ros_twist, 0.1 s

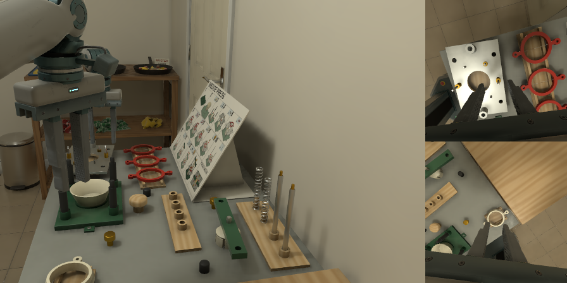R 462 -341 1047, 0 0 -100, -71 -70 0, 31. L 492 272 891, 0 0 -100, 99 -11 0, 56. Base. Camera 536 -932 1326, 25 90 -35, 97 -25 4

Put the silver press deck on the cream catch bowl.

right_twist: {linear: {x: 0.000, y: 0.000, z: 0.000}, angular: {x: 0.00, y: 0.00, z: 0.00}}
right_gripper: {position: 0.031}
left_twist: {linear: {x: 0.001, y: 0.002, z: -0.049}, angular: {x: 0.00, y: 0.00, z: 0.00}}
left_gripper: {position: 0.056}
cmd_vel: {linear: {x: 0.000, y: 0.000}, angular: {z: 0.00}}
